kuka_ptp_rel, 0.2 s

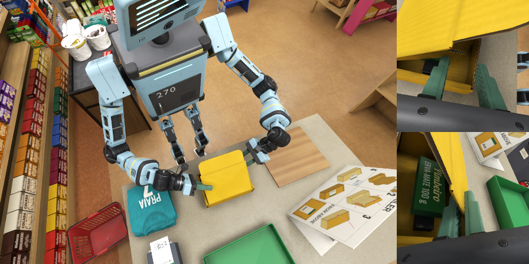R joints 38 27 -32 99 -109 44 -87, 531 -64 127, 47 80 -36, 69 -8 72, 7. L joints 58 34 -44 84 -86 78 -65, 497 126 113, -8 -73 -68, -99 11 0, 36. Torso joints 494. Base. Camera 719 -142 951, -48 17 -86, 45 89 -8

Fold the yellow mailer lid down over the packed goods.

R: PTP_REL {A1 -2.41, A2 0.24, A3 -0.21, A4 0.77, A5 -0.06, A6 -4.21, A7 -5.77}
R: GRIP(0.0)
L: PTP_REL {A1 -0.99, A2 0.20, A3 -0.18, A4 0.10, A5 -0.21, A6 -0.72, A7 -0.68}
